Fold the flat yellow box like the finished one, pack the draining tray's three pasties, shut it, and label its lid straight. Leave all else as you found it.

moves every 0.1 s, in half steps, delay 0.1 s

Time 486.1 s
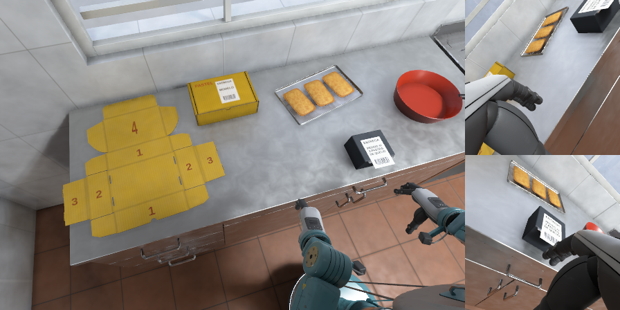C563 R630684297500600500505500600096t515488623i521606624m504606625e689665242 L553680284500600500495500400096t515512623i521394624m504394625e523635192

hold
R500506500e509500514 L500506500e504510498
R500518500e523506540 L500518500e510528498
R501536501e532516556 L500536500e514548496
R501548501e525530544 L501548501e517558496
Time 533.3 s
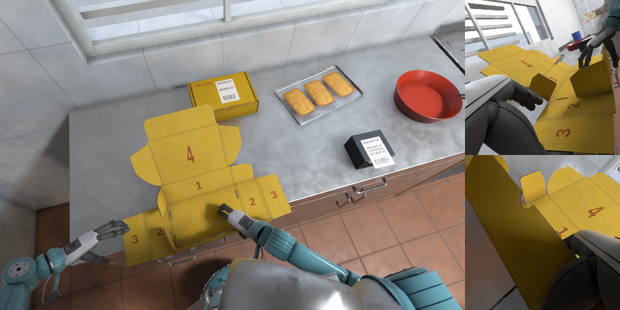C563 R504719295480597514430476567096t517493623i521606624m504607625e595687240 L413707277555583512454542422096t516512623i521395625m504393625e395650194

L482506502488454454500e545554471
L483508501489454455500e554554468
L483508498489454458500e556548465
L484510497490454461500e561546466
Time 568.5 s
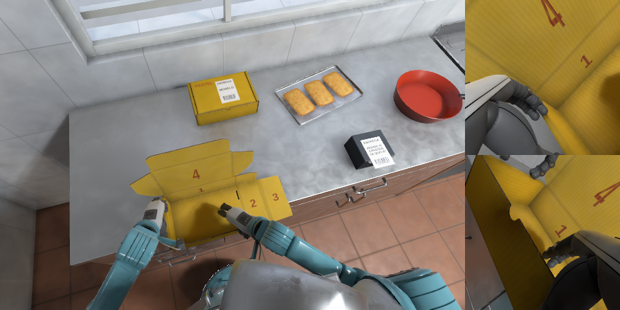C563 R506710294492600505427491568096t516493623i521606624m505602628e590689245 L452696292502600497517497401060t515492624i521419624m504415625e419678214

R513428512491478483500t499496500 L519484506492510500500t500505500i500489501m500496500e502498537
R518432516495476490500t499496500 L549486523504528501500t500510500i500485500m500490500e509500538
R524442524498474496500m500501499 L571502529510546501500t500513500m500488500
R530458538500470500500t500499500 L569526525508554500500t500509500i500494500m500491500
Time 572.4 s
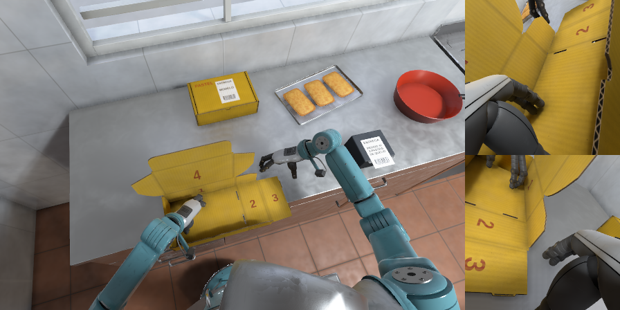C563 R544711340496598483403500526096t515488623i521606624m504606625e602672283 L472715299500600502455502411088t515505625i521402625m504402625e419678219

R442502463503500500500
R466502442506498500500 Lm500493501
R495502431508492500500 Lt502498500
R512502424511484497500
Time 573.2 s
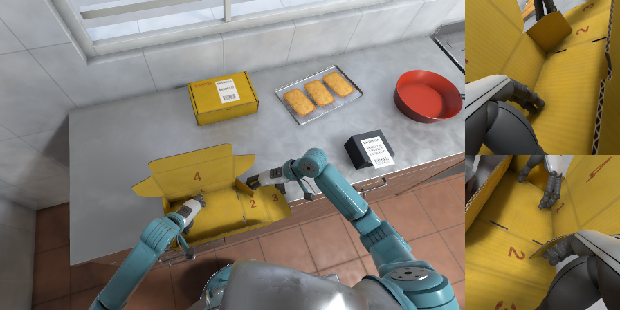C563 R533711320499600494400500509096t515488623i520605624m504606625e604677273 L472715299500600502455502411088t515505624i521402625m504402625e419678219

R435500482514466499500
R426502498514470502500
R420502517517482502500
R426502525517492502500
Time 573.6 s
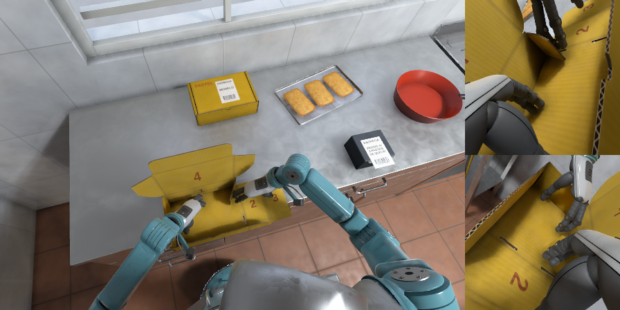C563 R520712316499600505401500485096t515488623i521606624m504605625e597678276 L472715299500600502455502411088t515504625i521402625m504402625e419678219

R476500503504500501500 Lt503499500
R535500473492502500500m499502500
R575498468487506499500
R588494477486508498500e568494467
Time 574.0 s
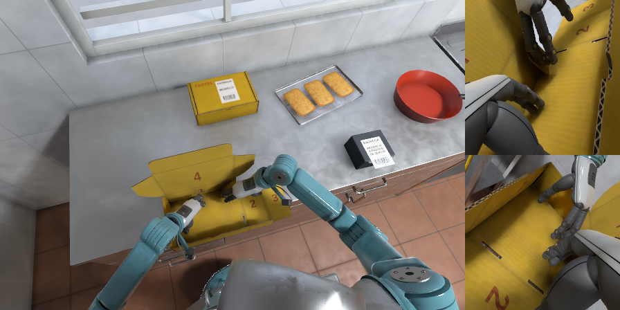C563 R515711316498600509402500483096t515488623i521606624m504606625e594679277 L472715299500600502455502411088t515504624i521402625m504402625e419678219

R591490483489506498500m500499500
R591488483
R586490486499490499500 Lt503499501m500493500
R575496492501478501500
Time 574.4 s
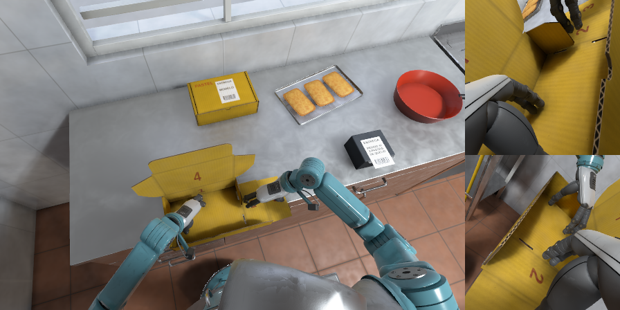C563 R534709311500600502401500487096t515488623i521606624m504607625e609676270 L472715299500600502455502411088t515505624i521402625m504402625e419678219

R568504497504470501500
R564506498506466500500 Lm500492501
R562506494506464500500 Lm500492501
R556506486506468503500
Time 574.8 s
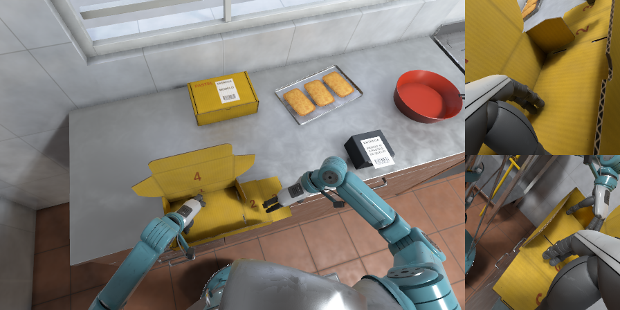C563 R549709309498600505405500468096t515488623i521606624m504606625e620670268 L472715299500600502455501411087t515504625i521402625m504402625e419678219

R542508460504478501500
R525510434503488500500e536484452
R502510423500494500500e526492448
R481508429
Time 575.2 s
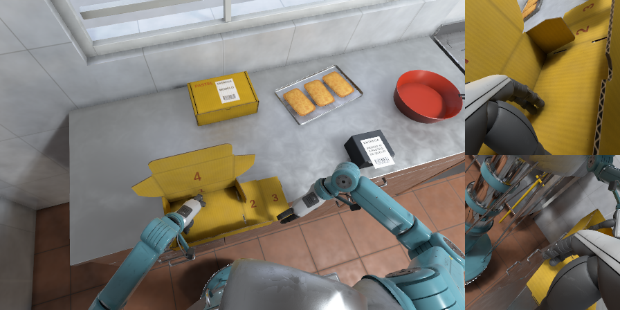C563 R558710301496600508412500452096t515488623i521606624m504606625e628665262 L472715299500600502455502411087t515504625i521402625m504402625e419678219

R448506456 Lt503500500
R426504487499502499500
R435500530497506497500 Lt503500499
R459500560496514499500 Lm500492500
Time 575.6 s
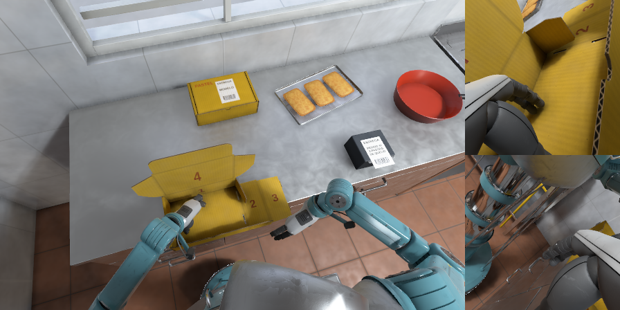C563 R549712291496600508413500451096t515488623i521606624m504606625e626668258 L472715299500600502455502411087t515504625i521402625m504402625e419678219

R468500574493524499500
R459500569491530498500 Lt503500500
R439500553490534496500e435530530
R422500532490532496500
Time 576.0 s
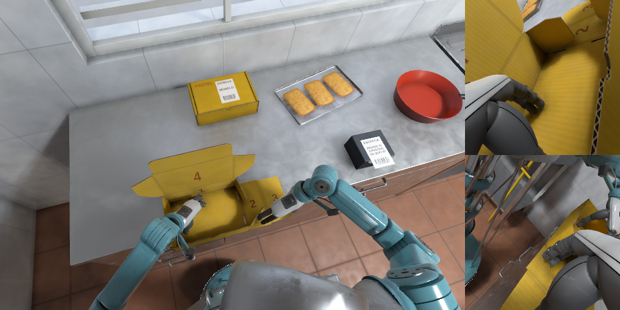C563 R541712303499600504406500465096t515488623i521606624m505606625e615673267 L472715299500600502455502411088t515504624i521402625m504401625e419678219

R412502504489524498500m499501500 L498534493t503500501m500492501
R411502482489514498500
R423500457489506498500
R442500448490502499500
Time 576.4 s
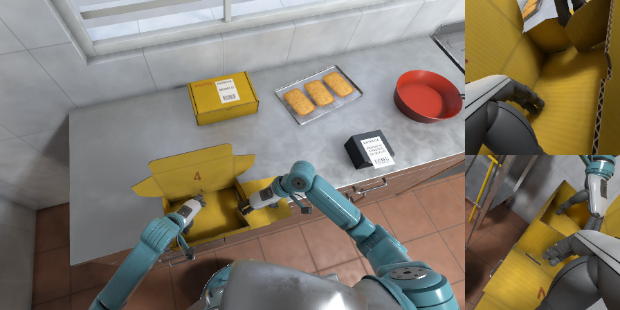C563 R522712303501600495402500482096t515488623i521604625m504606626e598680272 L472715299500600502455502411088t515505624i521402625m504402625e419678219

R477500487i500502499
R509500535501500501500
R538500556509500502500i500502499
R556500545509500505500
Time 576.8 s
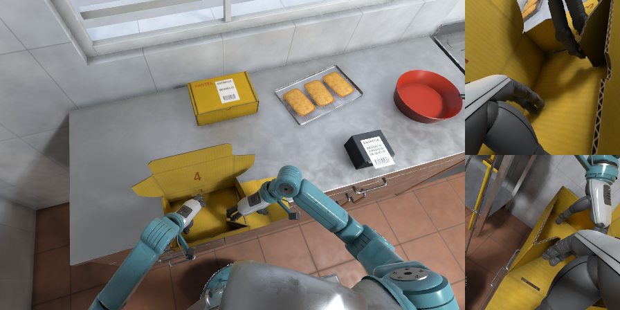C563 R518711301501600492402500483096t515488623i521605624m504606626e596681272 L472715299500600502455502411088t515504624i521402625m504402625e419678219

R573494518505506513500e566490463
R582488493501512523500i500500501
R587486479500514527500 Lm500491500
R587486476501514528500
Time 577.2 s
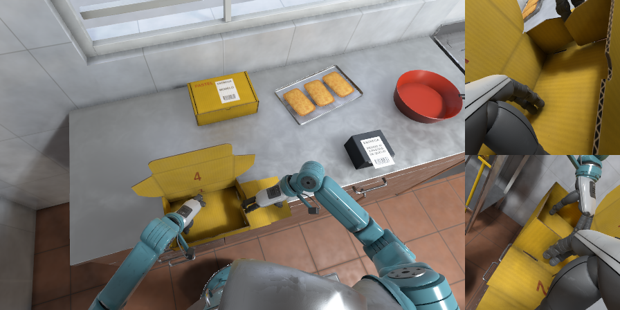C563 R534709305489599496401489488096t515488623i521607624m504606626e614676262 L472715299500600502455502411088t515505624i521402625m504402625e419678219

R587486476501514528500
R580486478500514527500e559468411
R552492488499508516500e530480443
R518498498500502506500 Lm500491500
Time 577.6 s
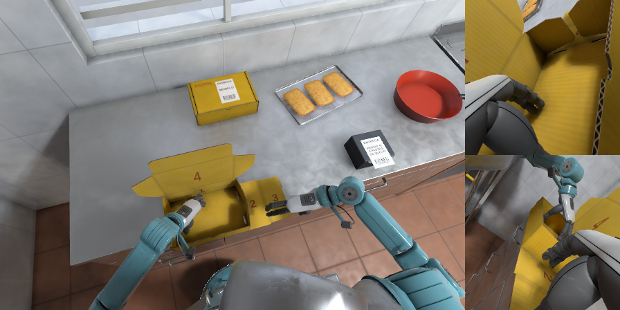C563 R549706301471596499404471497096t515488623i521604625m504606626e625671247 L472715299500600502455502411088t515504624i521402625m504402625e419678219

Lt504501500
hold
hold
R513522480503512524500
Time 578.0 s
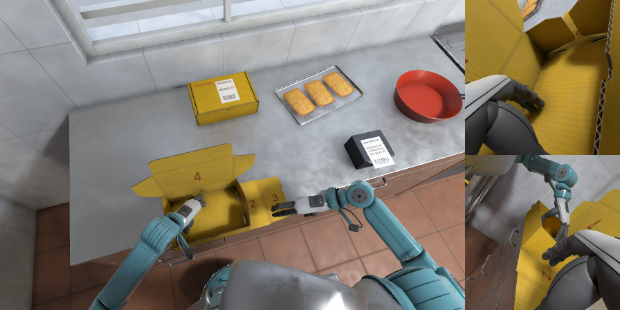C563 R551706300469595500405469498096t515488623i521604625m504606626e626670245 L472715299500600502455501411089t515505624i521402625m504400625e419678219

R529544459505526548500 Lm500494501
R541556446507534558500
R541558448508534556500 Lm500495501
R541566461508528548500
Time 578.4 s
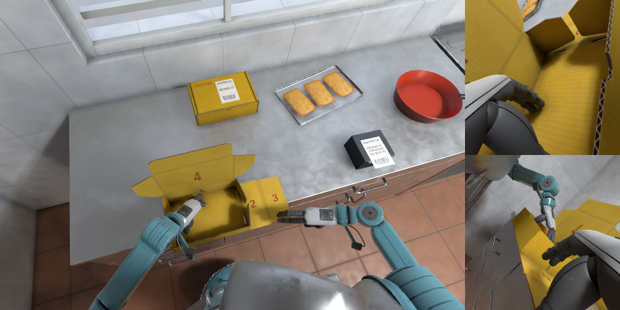C563 R556712293445583509418444509096t515488623i521604625m504606625e622672225 L472715299500600502455502411089t515505624i521402625m504399625e419678219

R541574475505522537500
R542582495502512521500 Lm500496501
R539586511
R516562533 Lm500497501
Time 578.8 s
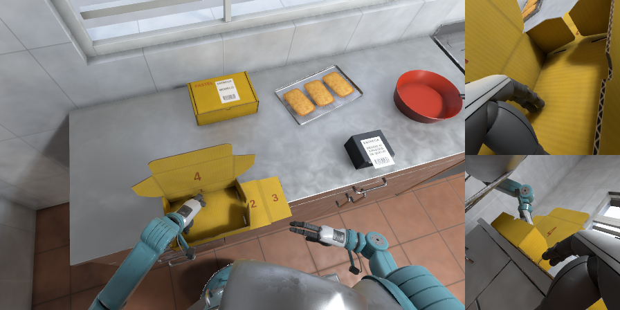C563 R564726288427564522439423519096t515488623i521604625m504606625e610677217 L472715299500600502455502411089t515505624i521402625m504399625e419678219

R488534549
R469512558 Lm500497501
R465500560500498497500t500505502i500497501m500497500
R470480554500492500500t500506502i500498501m500499500 Lm500498501
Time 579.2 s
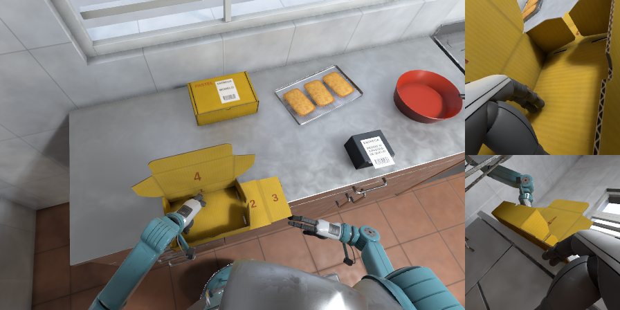C563 R563735296426564522439423518096t515488623i521604625m504606625e607682229 L472715299500600502455502411089t515505624i521402625m504400625e419678219

R477460544500484500500t500512503i500495501m500498500 Lt503499500
R480438531500474503500t500519503i500490502m500495500
R481424521500466506500t500521503i500489503m500494501 Lm500499501
R471422514500460508500t501526500i500485502m500491500
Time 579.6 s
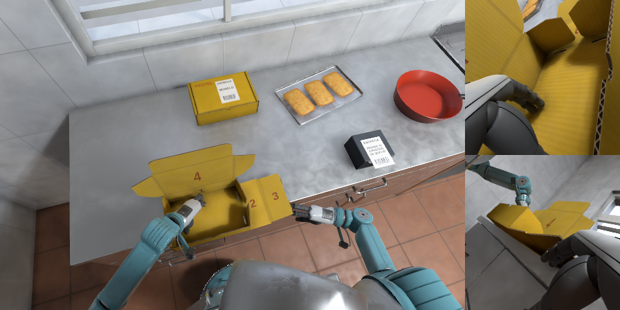C563 R558727305424563514438423511086t515499626i521598626m504603626e608683238 L472715299500600502455502411090t515506624i521402625m504400625e419678219

R458426511500460508500i500488501m500493500 Lt503498501
R447430508500464503500t501514498i500490501m500495500
R439430507500472494500t501512496i500488498m500487499e506494541 Lm500500501
R433434512501480484500t499484498i500504497m500492499
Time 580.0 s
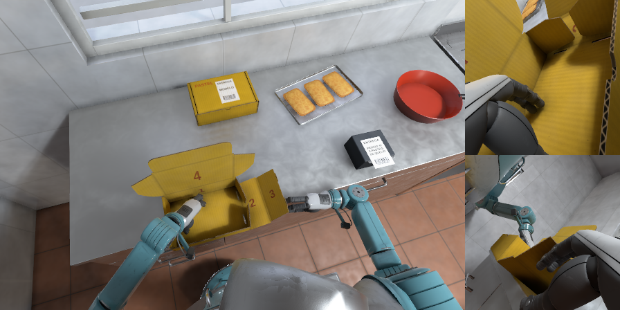C563 R550711306420560493440420494048t516524626i521583628m504592626e609682249 L472715300500600502455502411090t515506624i521402625m504400625e419678219

R429440519503488479500m500493499
R425446529505490480500i500509498 Lt504497501
R424456533503490484500t499496500i500498500m500496500 Lm500501501
R421468531502492489500t500497500i500501500m500502500
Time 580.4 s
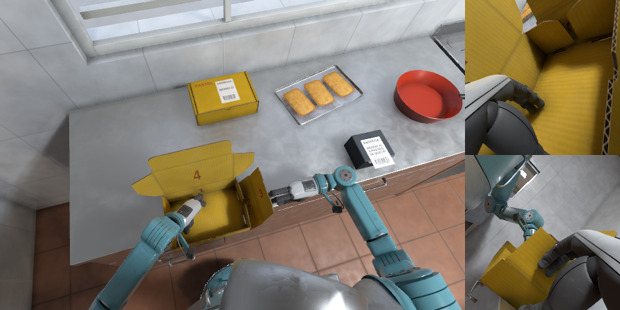C563 R536699309430570485432429485057t515511624i521585626m504582625e609680258 L472715300500600502455502411090t515506624i521402625m504400625e419678219

R422478521502492491500t500502500i500498500m500499500
R432484506504496487500i500498500m500501501 Lm500501502
R445492496505500480500t500503500m500497501
R454500491506500476500t500503500m500499500 Lt503496501m500502502
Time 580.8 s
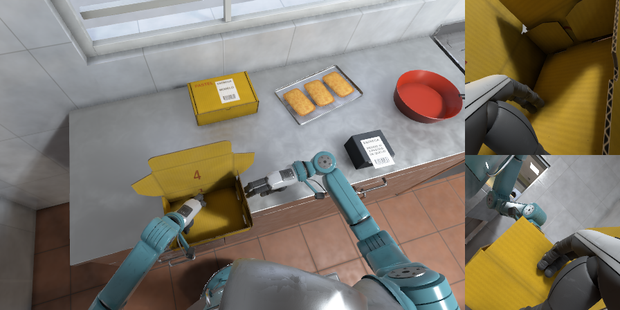C563 R521694313438576483427435480055t515511624i521582626m504581625e602680269 L472715300500600502455502411090t515506624i521402625m504400625e419678220

R459506492507500477500t500511499i500494499m500496499
R467514495507500477500t501521497i500489498m500493498
R477520495507502477500t501523496i500487498m500491498
R486522498505502477500t501517496i500488498m500492499 Lt504495501
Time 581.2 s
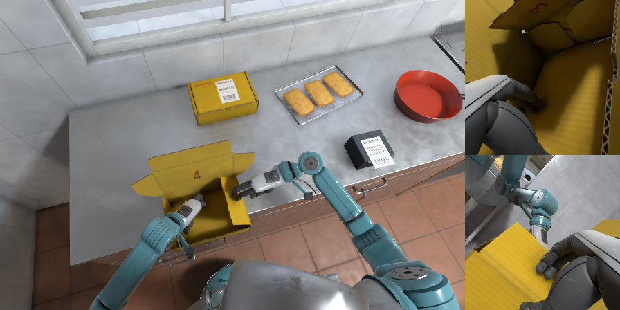C563 R514694311451586487417449477040t515521624i521575625m504577625e599679273 L472715300500600502455502411089t515506624i521402625m504400625e419678219

R490522499503500479500t499493502i500502501m500500501 Lm500503502
R489520498505500480500t499492504i500500502m500498502
R484518497505500480500t499490503i500504501m500502501
R484518497505500480500t500502500i500499500m500499500
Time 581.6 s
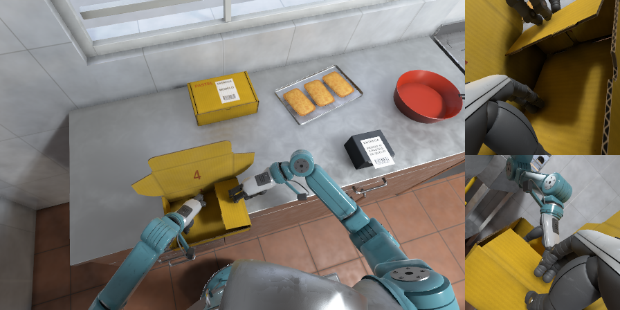C563 R511698310464593490410463476027t515528623i521569624m504571625e598678276 L472715300500600502455502411089t515506624i521402625m504400625e419678219

R487524499505498483500t500496500i500503500m500503501 Lm500504501
R489530498503498484500t500494500i500504500m500504501
R489536498503500484500t500493500i500503500
R489542498503500484500t500493500i500504500m500505501
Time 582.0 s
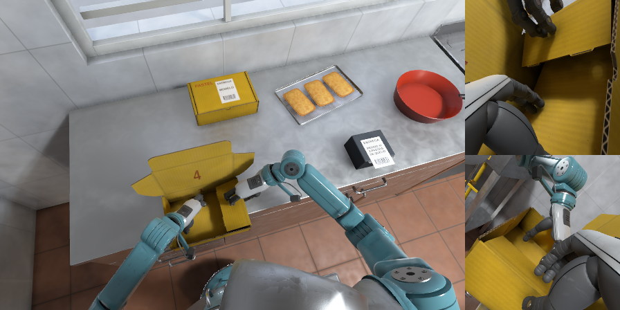C563 R509701310476597494407475474034t515523624i521571625m504572625e595678279 L472715300500600502455502411090t515506624i521402625m504401625e419678219

R493544499502500486500t500496500i500501501
R496540502502500486500i500501501 Lm501505501
R499536501503500484500t501503500i500501500
R501530501503500484500t500506500m500499500 Lt503494501
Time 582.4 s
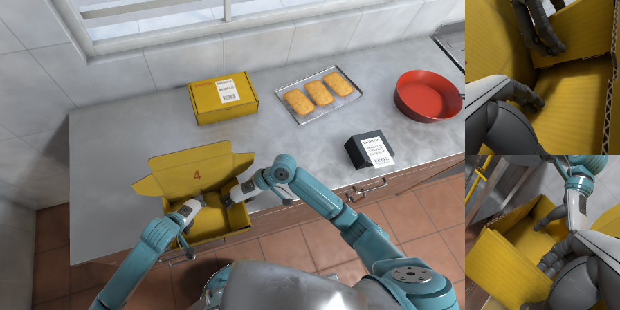C563 R508709309485599496405485474044t515517624i521575626m504577626e592678279 L472715300500600502455502411090t515506624i521402625m504401625e419678219

R503524503504500487500
R503516503502500489500i500496500m500498500
R503508503501500490500t501514497i500488498m500493498 Lm500506502
R502506504502500489500t503525493i499481496m500490497
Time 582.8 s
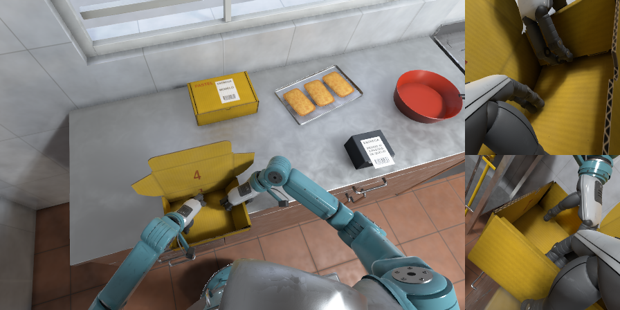C563 R508713310495600499404495474040t515521624i521576625m504576626e590678280 L472715300500600502455502411090t515506624i521402625m504400625e419678220

R503506506504500490500t503527491i499481495m500490497
R502502504503500494500t503526491i499483495m500491498
R500502503t502525491i500483495 Lt503493501
R502502504m500492498 Lm500507501
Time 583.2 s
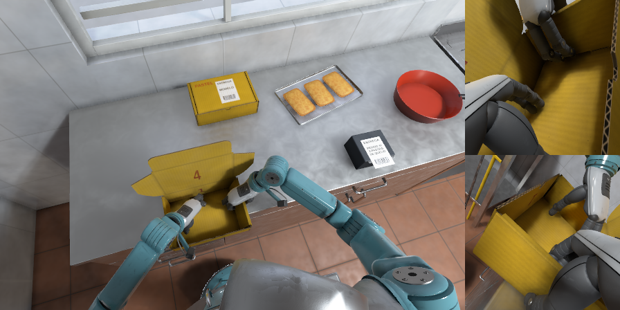C563 R510714310501600501404501474023t516529623i521567624m504568623e590677282 L472715300500600502455502411090t515506624i521402625m504401625e419678219

R504500504t502525491i499483495m500492498
R504500504t502525491i499483495m500493498
R504498504t502524491i499484495m500493498 Lt503492502
R502496504t502523491i500484495m500493498 Lm501507502
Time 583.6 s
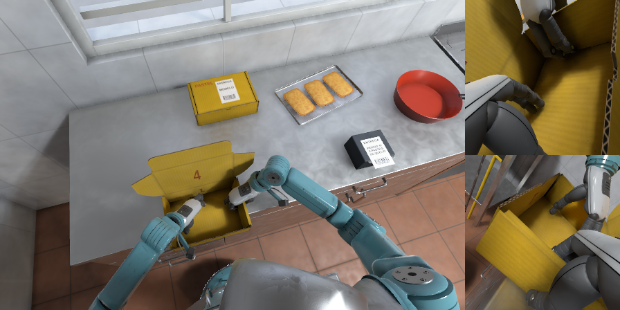C563 R511714311501600501403502474013t516534622i521562623m504563623e591677281 L472715300500600502455502411090t515506624i521402625m504401625e419678219

R500494503m500494499
R496492502t502520492i499487496m500495500 Lt503491502
R494492500i499486495m501495499 Lm501507502
Rt502522491i499485494m501494498
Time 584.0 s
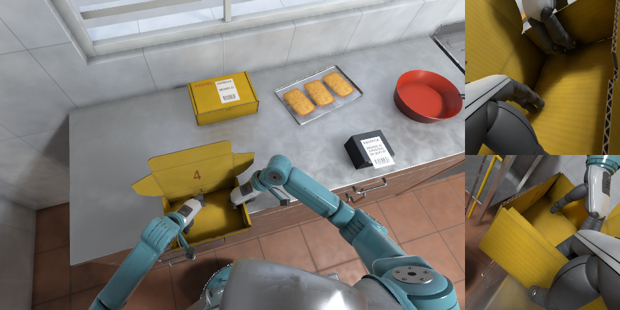C563 R512714311502600501403502474004t516539622i521558623m504559623e591677281 L472715300500600502455502411090t515506624i521402625m504401625e419678219

Rt502523490i499485494m501493498
Rt502524490 Lm500508502
Ri498484494m500492497
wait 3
Rt501513495i501492497m500496498 Lt503491501
Rt501500500i501500500m501500500
Rt500499500i500501500m500501500 Lm501509501
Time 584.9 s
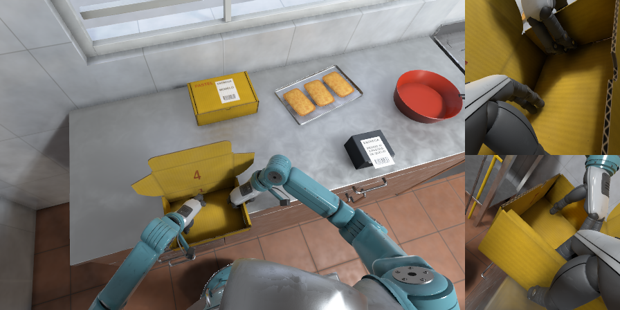C563 R512714311502600501404502474004t515537623i520557624m504557624e591677282 L472715300500600502455502411090t515506624i521402625m504401625e419678219

Rt500499500i499502500m500502500 Lt503490502
Rt500500499i499503500m500503500
Rt500499499i500503500m500503500
R499502501t500492500i500508501m500508501 Lt503489502
